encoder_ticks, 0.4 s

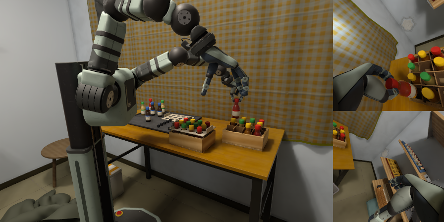R joints 166 -15 -45 110 -47 -25 0, 470 -307 379, 0 0 -100, 100 0 0, 81, tips 13 -10 103, 18 89 104, 3 90 105, -11 90 102. L joints 116 -19 -62 73 -50 -4 46, 656 294 220, 1 -1 -100, -97 -25 -1, 21, tips 12 -23 104, 19 -56 105, 6 -56 105, -8 -36 46. Torso joints 676. Base. Camera 377 -825 472, -11 96 -27, 99 10 -4
3940,1879,1533,3304,1512,1764,2049,81,13,-10,103,18,89,104,3,90,105,-11,90,102,3371,1827,1345,2878,1477,2004,2574,21,12,-23,104,19,-56,105,6,-56,105,-8,-36,46,676,0,0,2048

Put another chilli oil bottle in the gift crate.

3940,1879,1532,3305,1511,1764,2048,81,13,-10,103,18,89,104,3,90,105,-11,90,102,3344,1827,1390,2901,1533,2034,2547,6,13,-34,101,19,-51,103,6,-49,102,-8,-35,47,676,0,0,2048
